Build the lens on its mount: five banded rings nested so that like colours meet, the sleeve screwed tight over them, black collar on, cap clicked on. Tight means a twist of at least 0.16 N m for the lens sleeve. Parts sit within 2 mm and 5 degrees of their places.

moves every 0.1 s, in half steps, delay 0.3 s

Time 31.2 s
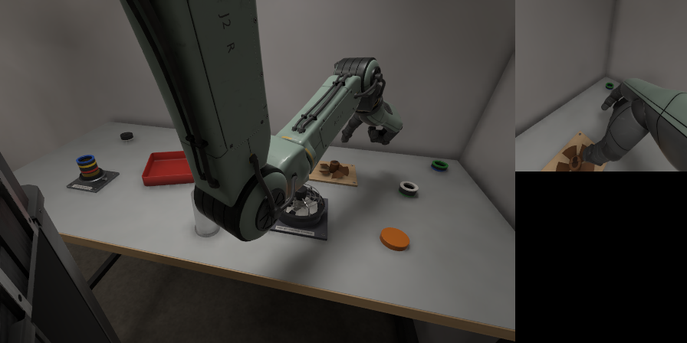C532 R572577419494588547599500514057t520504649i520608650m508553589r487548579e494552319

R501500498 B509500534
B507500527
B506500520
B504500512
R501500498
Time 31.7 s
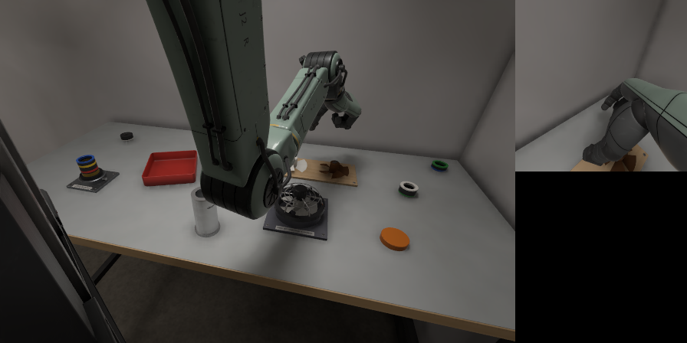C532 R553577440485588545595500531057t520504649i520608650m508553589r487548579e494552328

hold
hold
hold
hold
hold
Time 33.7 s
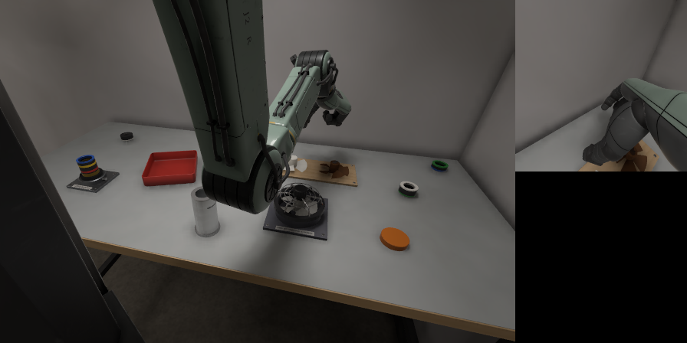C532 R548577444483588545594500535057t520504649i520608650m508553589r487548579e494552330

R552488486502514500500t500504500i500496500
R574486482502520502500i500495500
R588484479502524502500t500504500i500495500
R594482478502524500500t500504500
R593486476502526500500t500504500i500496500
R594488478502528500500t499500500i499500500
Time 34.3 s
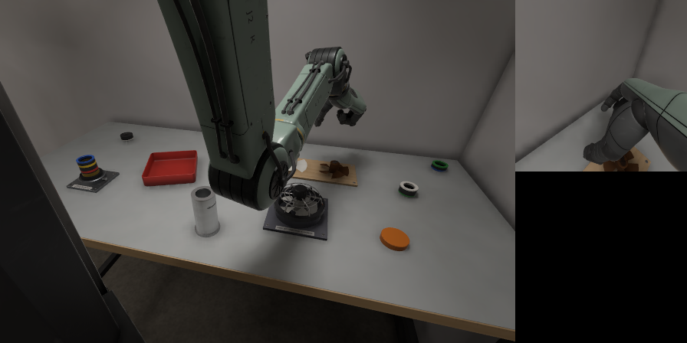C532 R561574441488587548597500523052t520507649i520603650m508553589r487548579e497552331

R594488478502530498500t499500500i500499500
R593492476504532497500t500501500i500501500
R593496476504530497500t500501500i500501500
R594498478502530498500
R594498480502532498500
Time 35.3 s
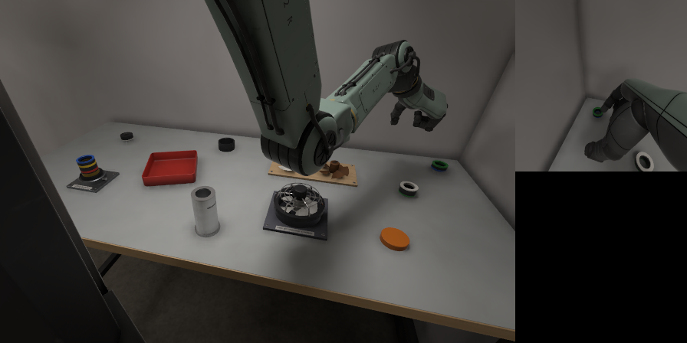C532 R615571429516584551595500469048t519510649i520602650m508553589r487548579e516544344

R568508485502520498500
R549506491502514498500
R529504494500510498500
R516502497
R508500498500504500500
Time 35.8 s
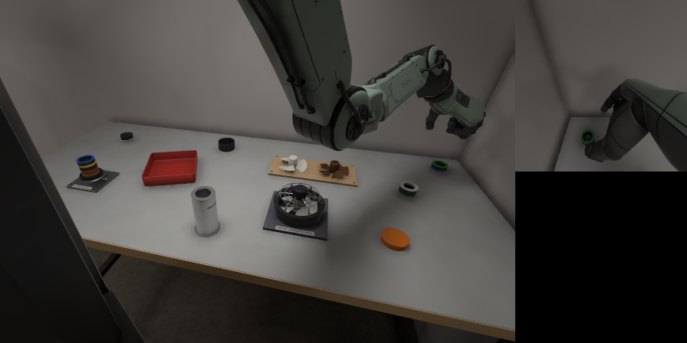C532 R639573423528583548586500449048t519510649i520602650m508553589r487548579e530535352

R504500499500502500500
hold
R500500500
hold
hold
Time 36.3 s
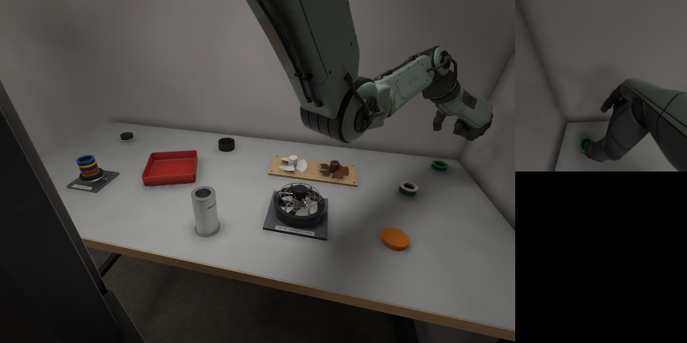C532 R642573422530583547584500446048t519510649i520602650m508553589r487548579e532534353

R498508500e500510500
R500524500e500524500
R500538500e500536500
R500548502e500540500
R500550500e500542500
R500544500e500542500
R500542500e500542500
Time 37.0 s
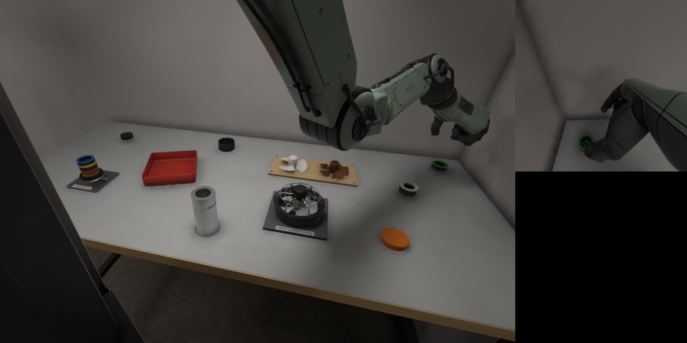C532 R642578422530583547584500446048t519510649i520602650m508553589r487548579e532538353

R500540500e500542500
R500540500e500542500
R500540500e500542500
R500534500e500542500
R500518500e500532500
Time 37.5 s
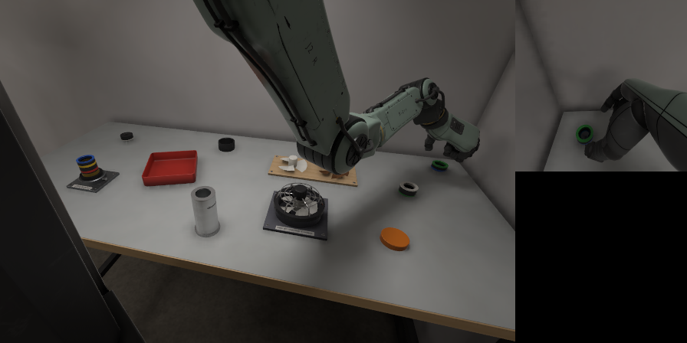C532 R642591423530583547584500446048t519510649i520602650m508553589r487548579e532550353

hold
hold
hold
hold
R500502500
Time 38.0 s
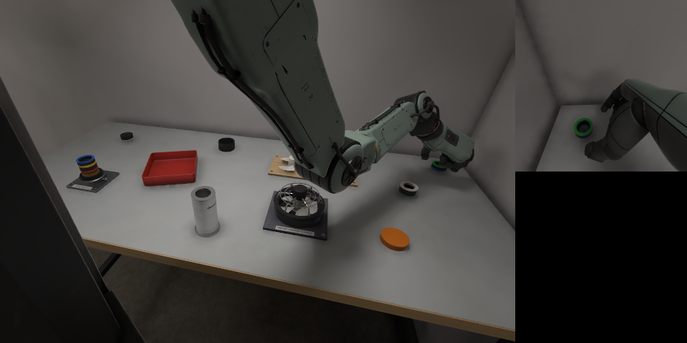C532 R642598423530583547584500446048t519510649i520602650m508553589r487548579e532559353

R503508506t500503500i500497500
R513520516t500504500i500495500
R521526524t500504500
R521528524t500504500i500495500
R517526523t500504500i500495500
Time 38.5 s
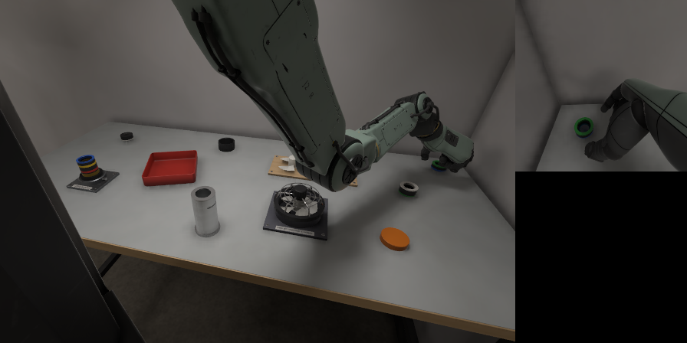C532 R643599423530583547584500446046t519512649i520600650m508553589r487548579e532558353

R514524522t500504500i500495500
R509518517t500504500i500495500
R503508507t500504500i500495500
Rt500504500i500495500
Rt500504500i500495500
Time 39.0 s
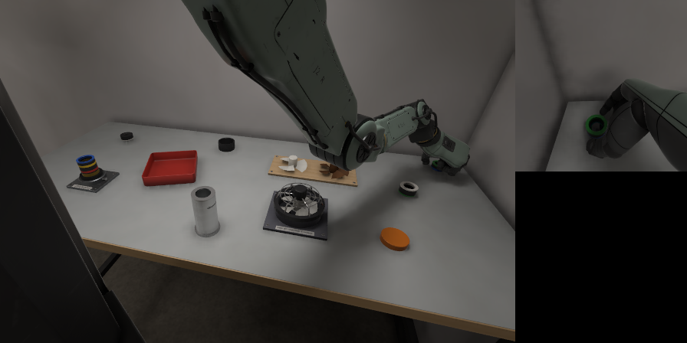C532 R648607430530583547584500446036t519518649i520592650m508553589r487548579e539551359

Rt500504500i500495500
Rt500505500i500494500
Rt500505500i500494500
Rt500502499i500497499
Rt501507498i501493498m500500498r500500499
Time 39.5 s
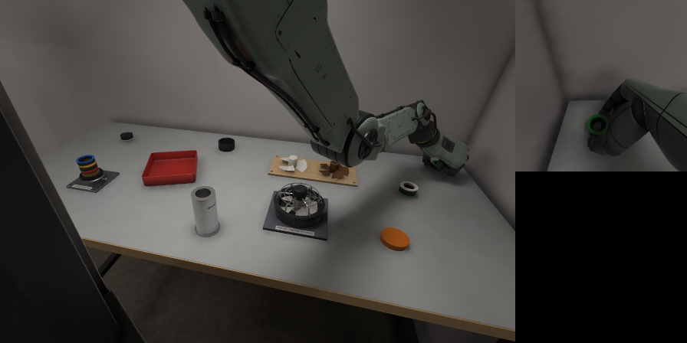C532 R648607430530583547584500446025t519524649i520584651m508552589r487548579e539550360

Rt501512498i502488497m500500496r500500496
Rt501513498i502488498
R498488500500498500500t501513498i502487497m500500496r500500496
R494464501500494500500m500500496r500500497
R482454499500488500500m500500496r500500497
R457462500500484500500m500500496r500501497
R431474501500480500500
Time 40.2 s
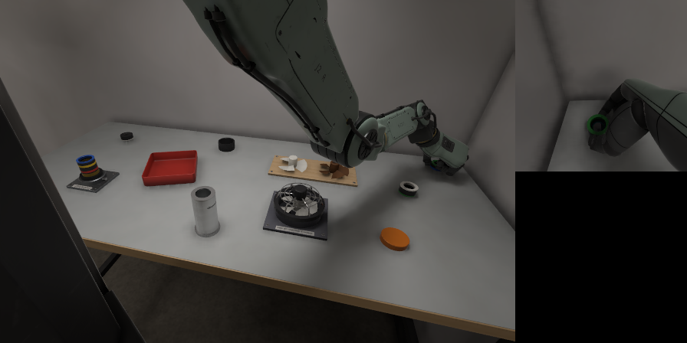C532 R648606431530583547585500447024t519525648i520583650m508553585r487548575e539550360

R413478502500478500500m500500496r500501497
R403482502500478500500
R397482503500478500500m500501497r500501497
R394484502500478502500
R396484501500478502500
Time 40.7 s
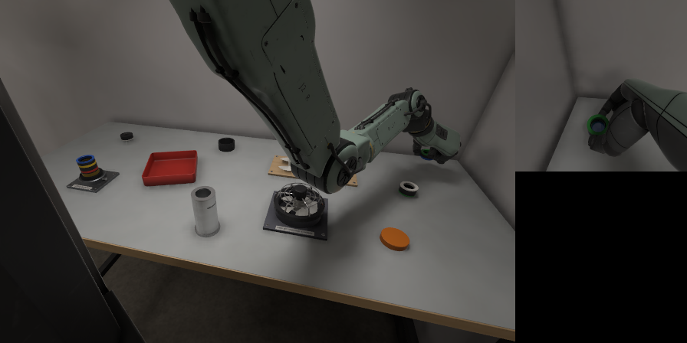C532 R633597431522583551592500460024t519525649i520583650m508553579r487549571e528561352

R396484501500478502500r500502499
R394486502500478502500
R394488500500480502500
R394488500500482502500
R394488500500480502500
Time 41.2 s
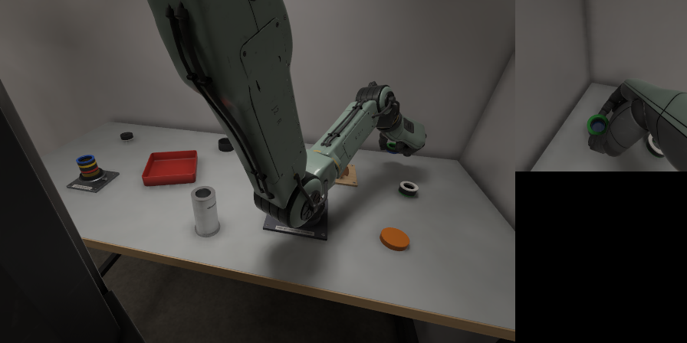C532 R604591431512583555598499480024t519525649i520583650m508554576r487551568e512571342

R394490498500478502500
R396492498500474502500
R396492498500472502500
R395492496500470502500
R395492496500470500500
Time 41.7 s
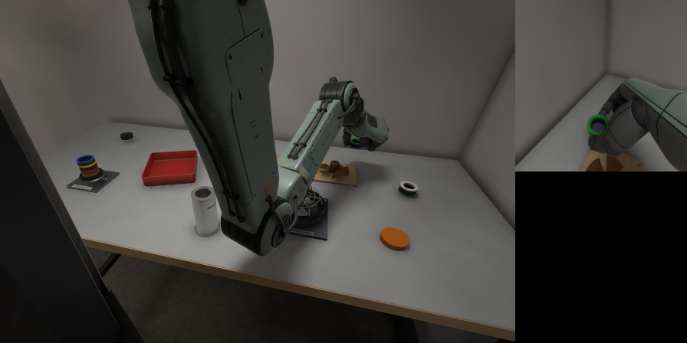C532 R575588431502583556600499498024t519525649i520583650m508554576r487552567e498577331

R396492498500470502500
R393494496500470502500
R393494496500472502500
R393494496500472502500
R395494496500472502500
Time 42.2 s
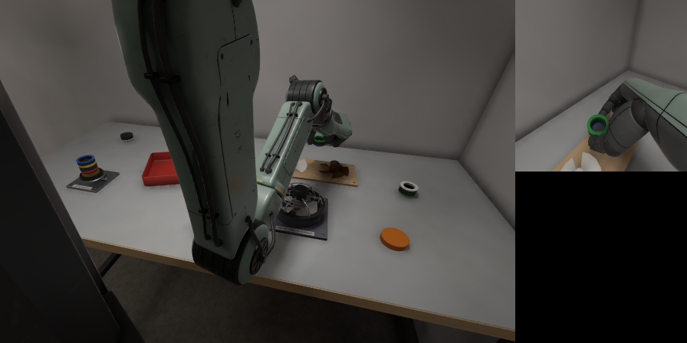C532 R542585430486583554596499527024t519525649i520583650m508554576r487552567e488579317

R395496496500474502500t502513498i501488498
R412496496500478502500
R453498497498486502500
hold
hold
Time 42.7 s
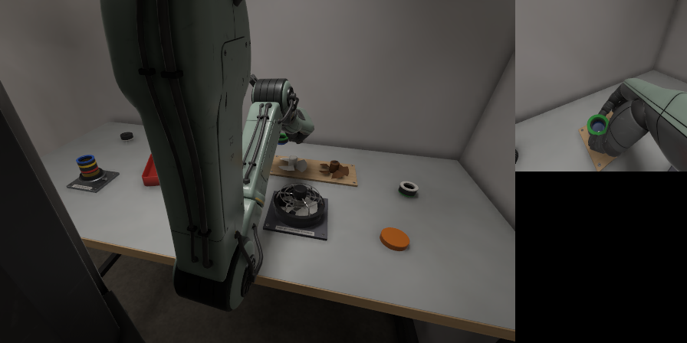C532 R515583428474583550588499548024t519525649i520583650m508554576r487552567e485579309

R500502500500500502500
hold
R482500499500496500500
R442498497500484500500
R407496493500476500500
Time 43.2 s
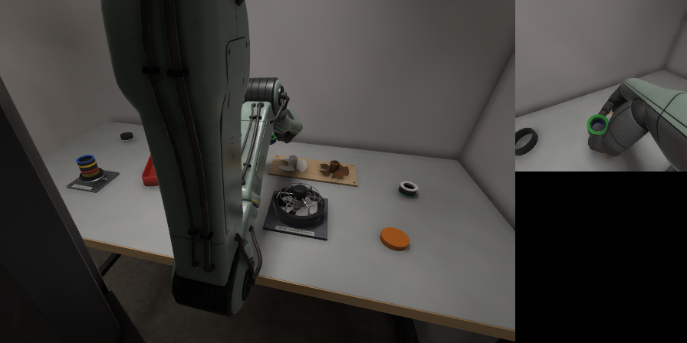C532 R509583428471583547585500553024t520525649i520583650m508554576r487552567e485579307

R397494491500472500500
R395494492500470502500
R394496490500468502500
R396498489500468502500
R394498490500470502500
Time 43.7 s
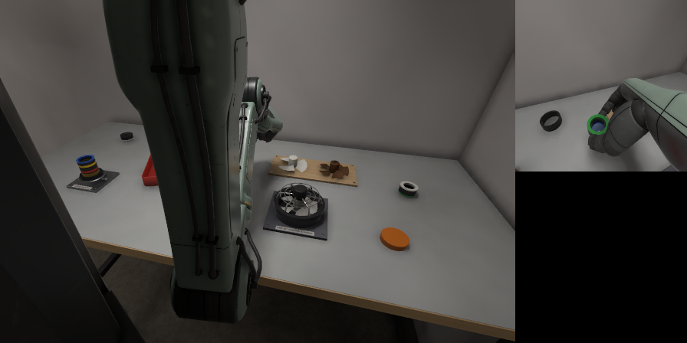C532 R488582426463583541574499567024t520525649i520583650m508554576r487552567e486579303

R394498488500474502500
R393500486498476502500
R393500486498478502500
R395500485500478502500
R395500485500478502500
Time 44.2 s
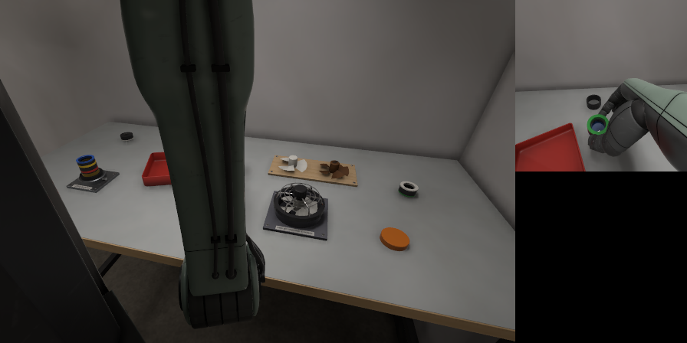C532 R459582422453583530554499584024t520525649i520583650m508554576r487552567e488579304

R393498486500478502500
R393500484500476502500
R395502483500476502500
R395502483498476500500
R395500481498476500500
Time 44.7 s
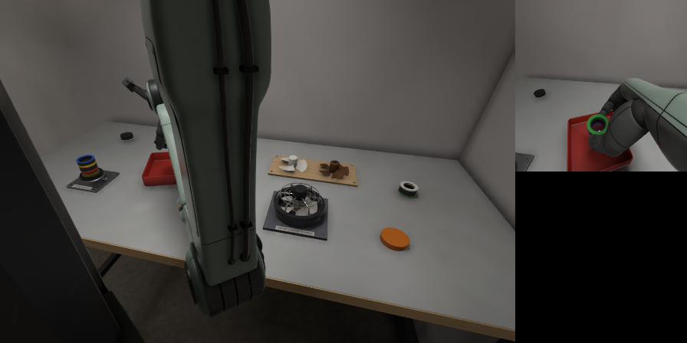C532 R432582418449583521538500593024t520525649i520583650m508554576r487552567e488579309

R397502481500476502500
R405502484500476502500
R420502485500480502500
R443500490500486502500
R466500494498492502500
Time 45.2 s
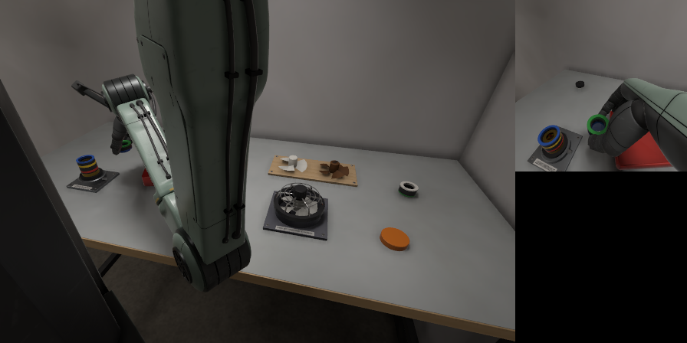C532 R400583412445583508514500599024t520525649i520583650m508554576r487552567e480579320

R481500496498494502500
R489500498
hold
hold
R482502501502500500500
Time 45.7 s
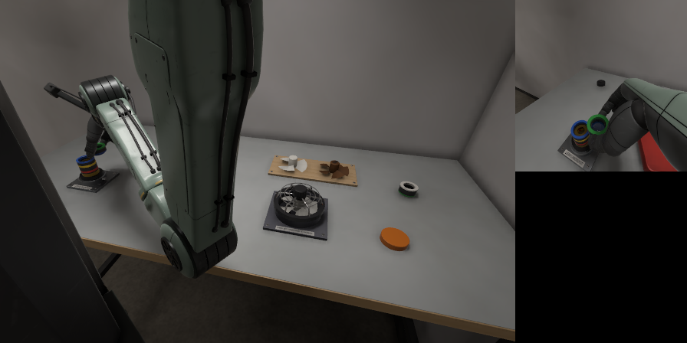C532 R389583409444583502504500600024t520525649i520583650m508554576r487552567e477578323

R464506501t500512498i502487497
R455508500502500498500
R462510501502500498500
R474510501502500500500
R488512500
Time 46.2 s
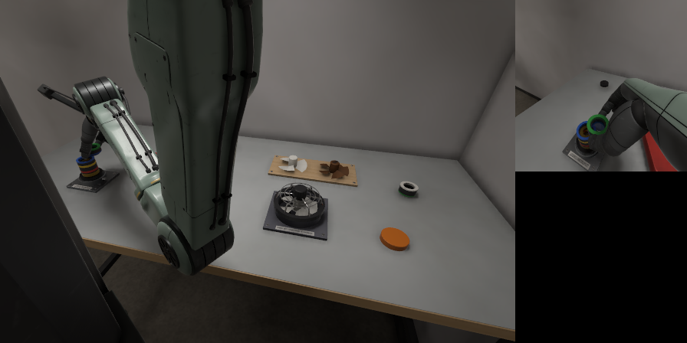C532 R384584409444583503504499600024t520525649i520583650m508554576r487552567e474578324

R496514499
R500514498
R500512500
R500510500
R502506500
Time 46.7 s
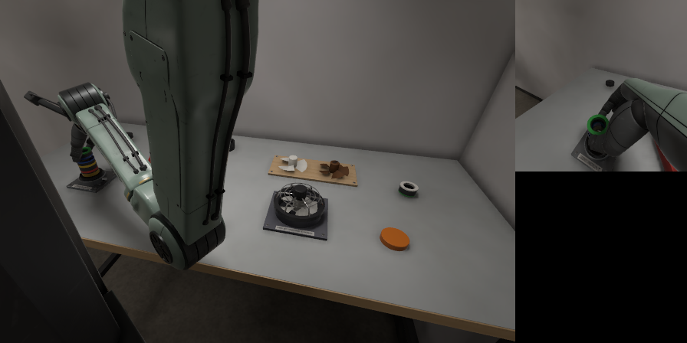C532 R378587410445583504504498600024t519525649i520583650m508554576r487552567e471577326

R502502500
hold
hold
R500500500500502500500t501506499i501494499
Rt499500500i500499500
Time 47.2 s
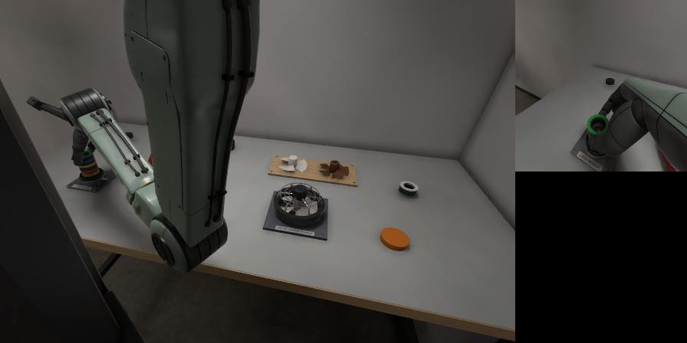C532 R378589410445583504504498600024t519525649i520583650m508554576r487552567e472577325

R500500500500502500500t500499500i500501500
hold
Rt500499500i500501500
R500498500i500501500
R500494500t500495500i500505500m500500501r500500501
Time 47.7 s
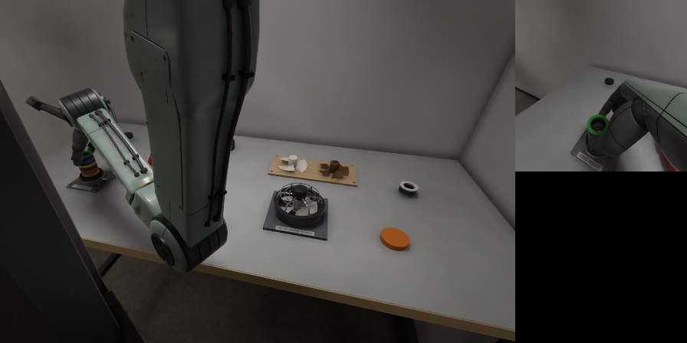C532 R378589410445583504505498600027t519523649i520585650m508554576r487552567e472577325

R502486500500502500500t500493500i499509500m500499506r500498505
R506470499500510500500t501490500i500511500m500500507r500499506
R514454499500518500500t501490500i500511500m500500507r500499506
R535454501500524500500t500493500i500508500m500500507r500499506
R556466508500530498500t500497500m500499506r500498505
R578480514498534498500r500498505
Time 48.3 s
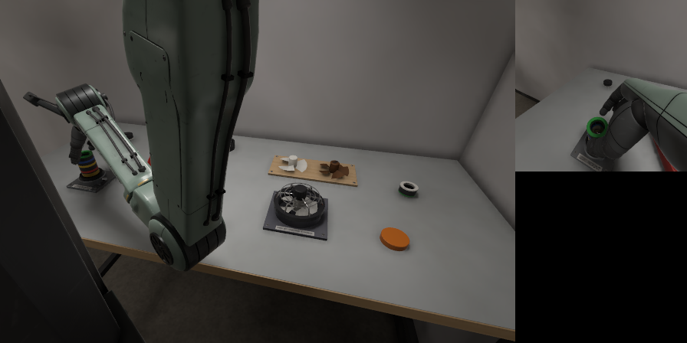C532 R379586410445583506509498600038t519516649i519594650m508553581r487551571e471577325

R593490517498534500500t500501500
R599494518500536498500
R601494515500538498500m500500501
R602496513498536498500
R602496513498534498500
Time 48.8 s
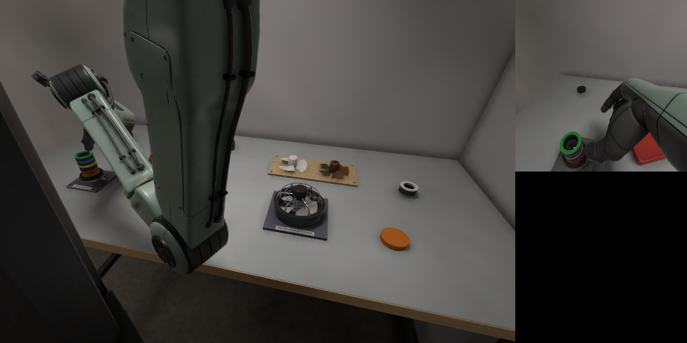C532 R396578413448583521537499593048t520510649i519602650m508552589r487548579e474578324

R604498511500532498500
R605498506500530498500
R606500500500528498500
R606502498500528498500
R604502499498528498500
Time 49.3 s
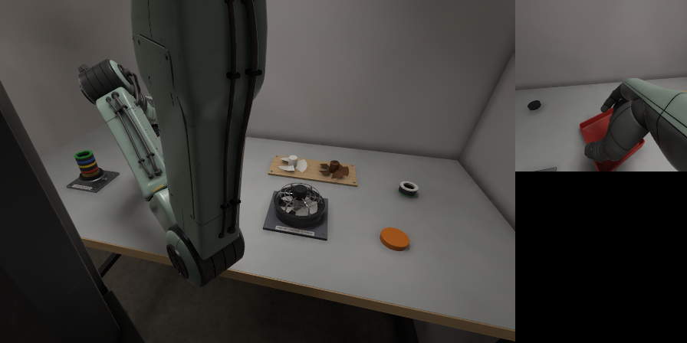C532 R425576417458583536565500576047t520511649i519602650m508552590r487548580e480579319

R605504496497528496500
R605504496499528496500
R605504494500528498500
R604504492500528498500
R598504491500526498500
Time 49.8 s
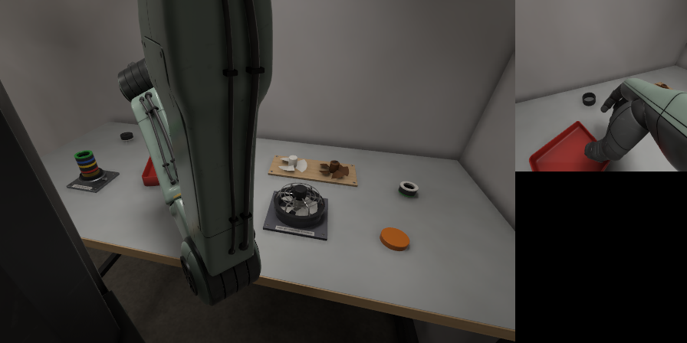C532 R457576417470584545584501555047t519511649i519602650m508552590r487548580e488579310

R560504495
R520502498500506498500
hold
hold
R544502496500510498500
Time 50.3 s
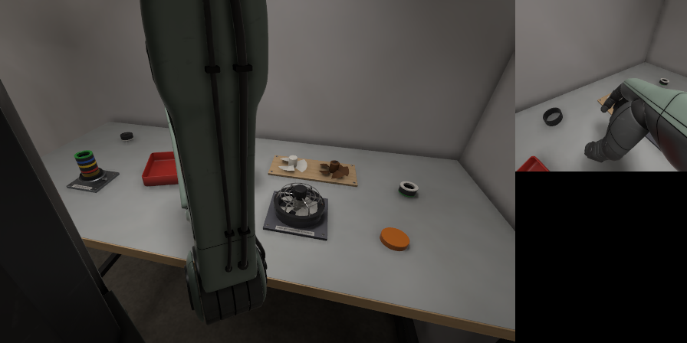C532 R480577416479584549592501538047t520511649i519602650m508552590r487548580e489579305

R590504491498520500500
R606506488498522500500
R606506488500522498500
R603506486500524498500
R603506486500526498500
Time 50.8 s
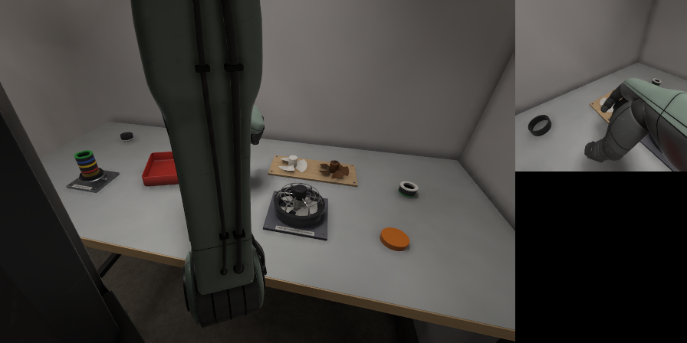C532 R490577415483585550595501530047t520511649i519602650m508552590r487548580e488579304

R605506486500528498500
R605506484500528498500
R603508482497528496500
R602510480497528496500
R604510480500524498500
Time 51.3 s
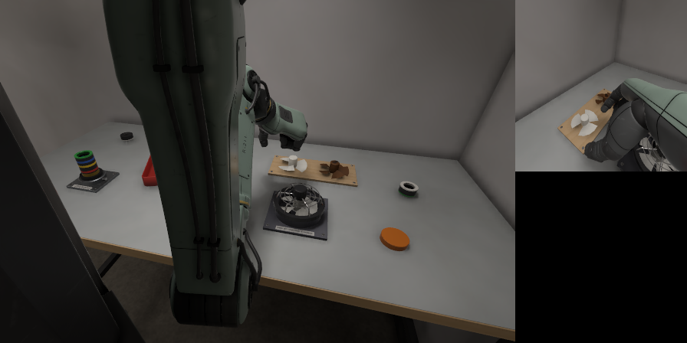C532 R519579412494585552600501508047t520511649i519602650m508552590r487548580e485578303

R604510478500518498500
R603510476500512498500
R603512474498506498500
R602514470
R601514466
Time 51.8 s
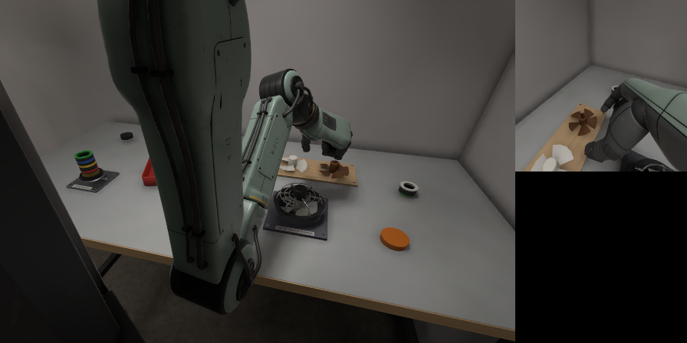C532 R551582406506586551599501486047t520511649i519602650m508552590r487548580e485579311

R600516460
R598518459
R596522457500504498500
R596522457
R589526463498502498500
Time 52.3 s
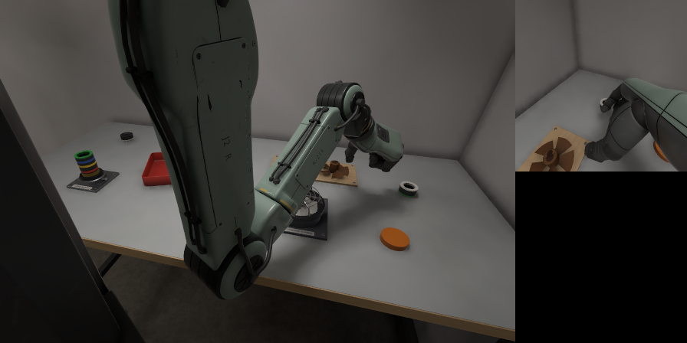C532 R576586398507586550599501485047t520511649i519602650m508552590r487548580e489579316

R576528471
R552526486
R528524497
R513516502
R505510503500502498500
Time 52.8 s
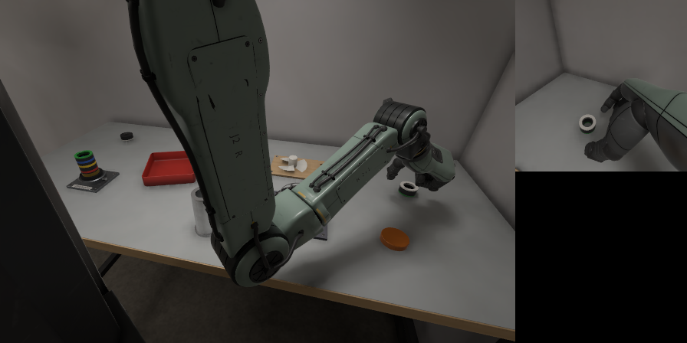C532 R600592388507587550599501484047t520511649i519602650m508552590r487548580e498578320

hold
R500502500
hold
hold
R503514514t500504500i500498500
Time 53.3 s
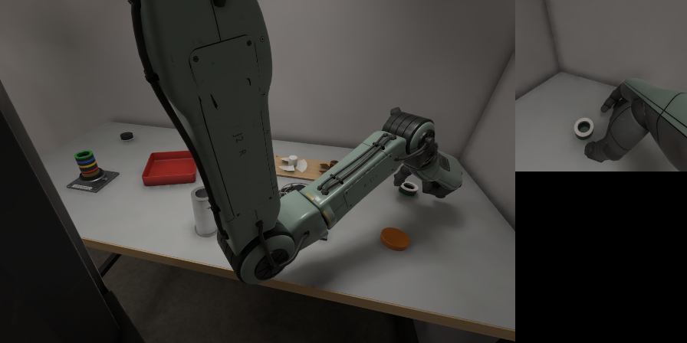C532 R604596388508587549599500483047t520511649i519602650m508552590r487548580e499578320

R507528527t500505500i500497500
R508530529t500505500
R505528526t500504500i500497500
R503524524t500504500i500496500
R502520522t500504500i500496500
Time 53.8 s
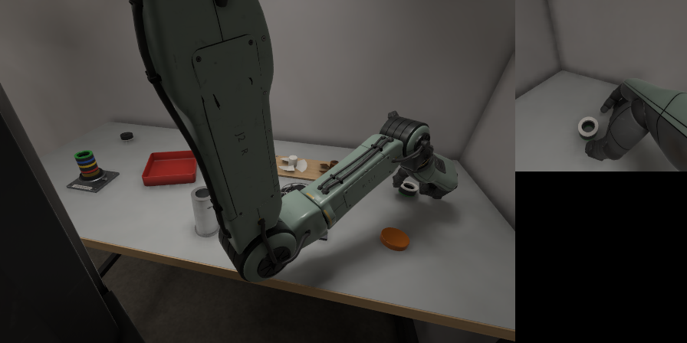C532 R605600392508587549599500483043t520514649i519599650m508552590r487548580e500578321

R502512512t500504500i500495500
Rt500504500i500494500
R500500500i500494500
Rt500504500i500493500
Ri500493500
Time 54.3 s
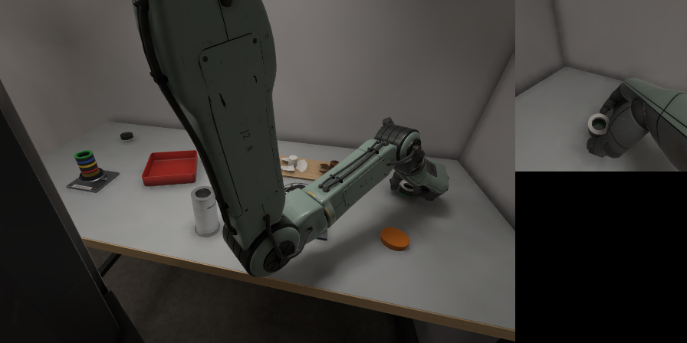C532 R606606397508587549599500483034t519520649i519594650m508552590r487548580e501577323

Rt500504500i501493500
Rt500504500i500496500
Rt500503500i500495499
Rt501508499i501491498m500500497r500500497
Rt501512498i502486497m500499496r500500496
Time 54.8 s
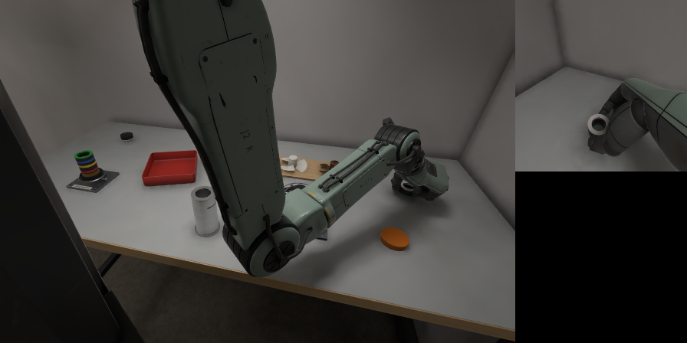C532 R606606397508587549599500483026t519524649i520585651m508552590r487548580e501577323

R500496500t501513497
R496476501500496500500t501515497i502485497m500500496r500500496
R491454504500490500500m500500496
R470450512500486500500m500500496r500500497
R447458522500484500500t501514498m500500496r500501497
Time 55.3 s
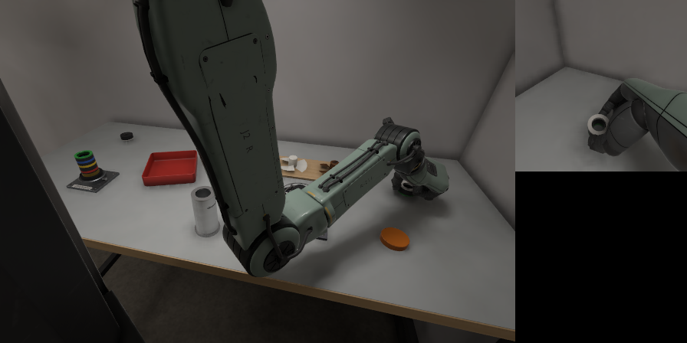C532 R606605397508587549599500484024t520525649i520583650m508551586r487548576e501577323

R426462530500482500500
R413462537500480500500m500500496r500501497
R407464538500478502500
R407466536500478502500i502486497m500501497r500501497
R405470534500480502500
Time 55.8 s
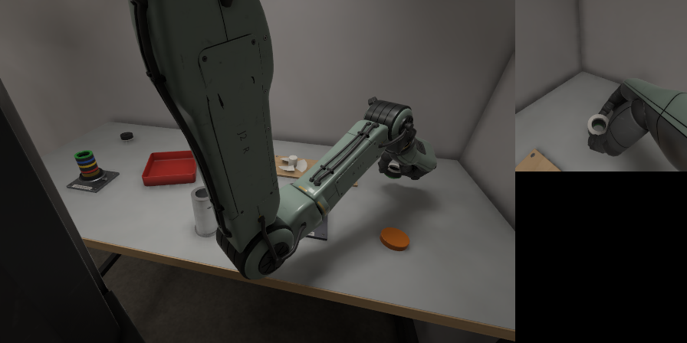C532 R590591403501587550600499500024t520525649i520583650m508552579r487549571e497578322

R402472533500480502500
R399476527500482502500m500501499r500501499
R399480523500482502500
R398482521500480502500
R398484520500478502500
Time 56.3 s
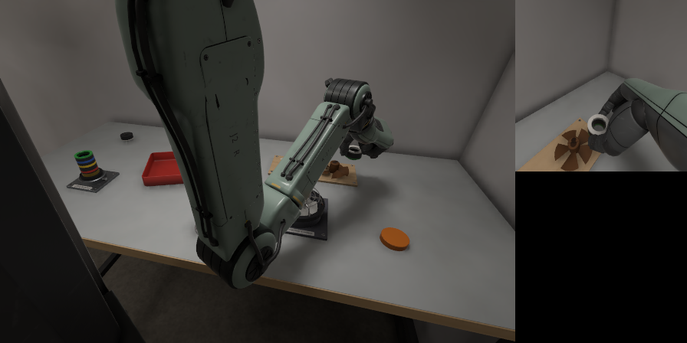C532 R563583412492587549598499518024t520525649i520583650m508553576r487551568e490579318

R397488518500474502500
R397490518500472502500
R395492514500472502500
R394494512500472502500
R394494512500472502500
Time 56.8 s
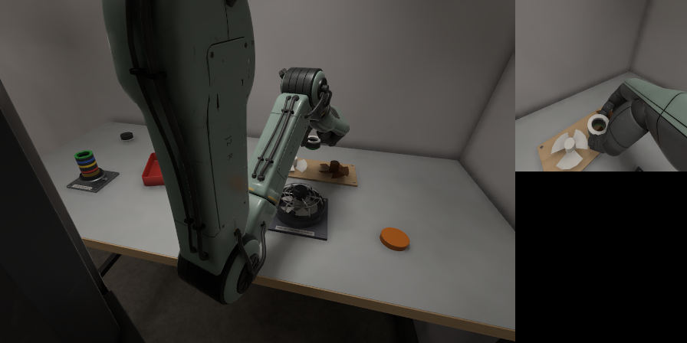C532 R534579417482587546592499538025t520525649i520583650m508554576r487551567e485579312

R396494512500472502500
R396496512500474502500
R394498510501476504500
R394498508501474504500
R393498506500474502500
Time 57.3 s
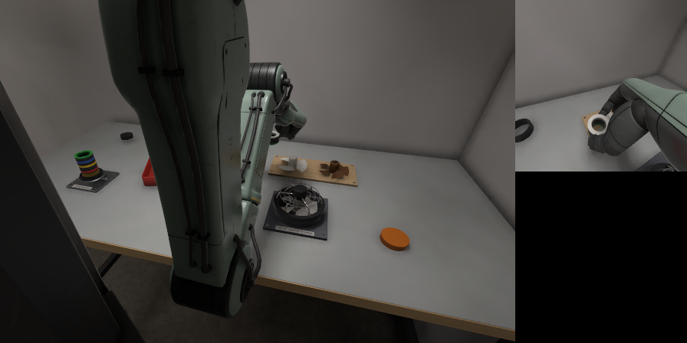C532 R507577420472587540582499558025t520525649i520583650m508554576r487551567e485579307

R393498504500472502500
R395498504500472502500
R394498502500470502500
R394500500500470502500
R394500498498470502500
